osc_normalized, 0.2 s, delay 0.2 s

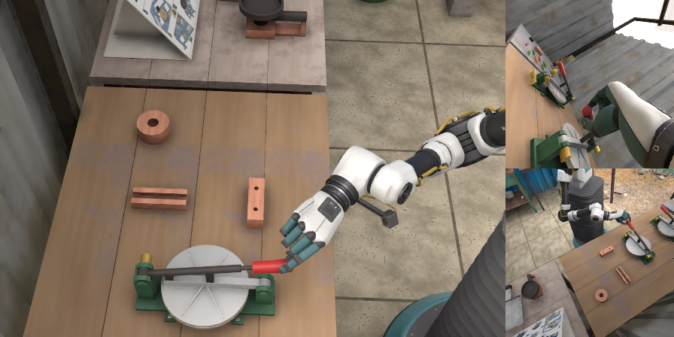R 532 -246 153, 78 8 -62, 50 53 69, 9, tips 15 31 124, 15 66 125, 6 45 63, -10 43 56, -22 41 51. Base. Camera 827 159 1148, -28 -51 -82, -89 46 1

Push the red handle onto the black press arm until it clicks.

[0.000, 0.000, 0.000, 0.000, 0.000, 0.000, 1.00, 0.000, 0.031, -0.013, 0.008, -0.036, -0.017, 0.000, 0.000, 0.000, 0.000, 0.000, 0.000, 0.000, 0.000, 0.000, 0.000, 0.000, 0.000]
